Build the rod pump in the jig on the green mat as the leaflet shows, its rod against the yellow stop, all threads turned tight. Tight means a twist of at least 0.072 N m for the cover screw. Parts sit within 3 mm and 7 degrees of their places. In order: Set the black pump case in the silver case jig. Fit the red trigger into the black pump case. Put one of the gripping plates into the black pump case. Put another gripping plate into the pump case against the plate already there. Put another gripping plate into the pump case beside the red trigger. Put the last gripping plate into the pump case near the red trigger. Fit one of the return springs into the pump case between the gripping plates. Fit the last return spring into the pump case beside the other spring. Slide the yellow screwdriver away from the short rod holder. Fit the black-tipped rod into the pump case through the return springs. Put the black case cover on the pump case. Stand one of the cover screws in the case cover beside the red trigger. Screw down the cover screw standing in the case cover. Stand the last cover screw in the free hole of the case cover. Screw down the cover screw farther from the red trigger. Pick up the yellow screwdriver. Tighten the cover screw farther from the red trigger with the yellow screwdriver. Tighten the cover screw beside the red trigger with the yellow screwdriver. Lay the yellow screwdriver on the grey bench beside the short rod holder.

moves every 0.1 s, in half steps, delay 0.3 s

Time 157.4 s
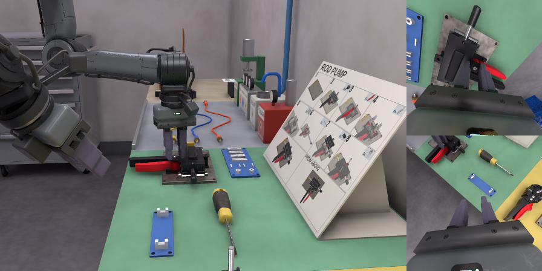C518 R460562387537577553582500442032e418448309 L484592474501600500406501466022e411534507

L505484541488500475500e511480665
L505488549485502478500e517456682
L504492554478502479500e515432685
L506494561475502479500e496416667
L507494565474504481500
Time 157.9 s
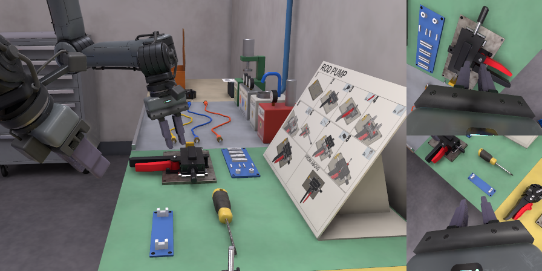C518 R460562387537576553582500443032e418448309 L485585481525597497409523466022e413530544

L514500569467504485500
L520508574463506492500
L525514579460508498500
L526518577459508502500
L524518573458508504500
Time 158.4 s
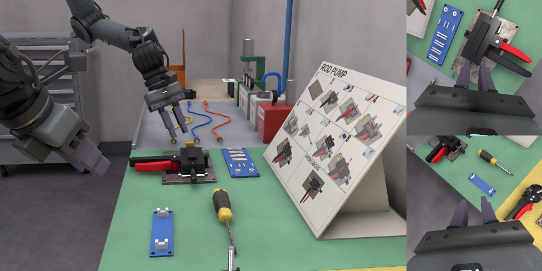C518 R460562387537577553582500443032e418448309 L487584498539588472412527462022e408509577

L524518573458510507500
L522516570461510507500
L520512563465506505500
L512508539475504503500
L506502517486502500500
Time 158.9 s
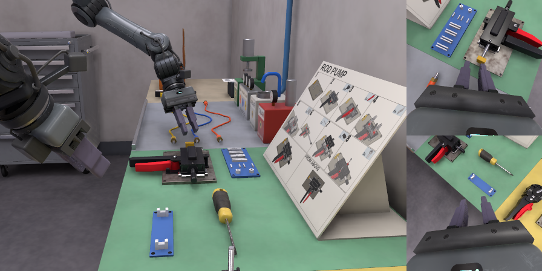C518 R460562387537577553582500442032e418448309 L494589519531572438408508463022e411502583

L503502506
hold
hold
hold
hold
